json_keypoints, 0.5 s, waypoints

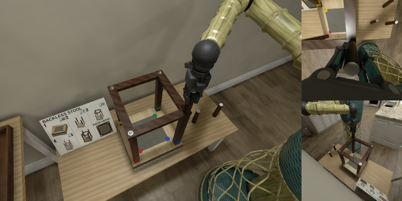R 543 -256 613, 0 0 -100, -99 -17 0, 31. Base. Camera 688 198 1181, 4 -59 -80, -100 -8 1
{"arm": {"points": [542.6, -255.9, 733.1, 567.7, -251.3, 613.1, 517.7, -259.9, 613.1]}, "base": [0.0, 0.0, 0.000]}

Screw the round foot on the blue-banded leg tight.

{"arm": {"points": [542.8, -255.3, 732.4, 574.5, -243.9, 612.7, 513.1, -264.9, 612.1]}, "base": [-0.3, 0.0, 0.000]}
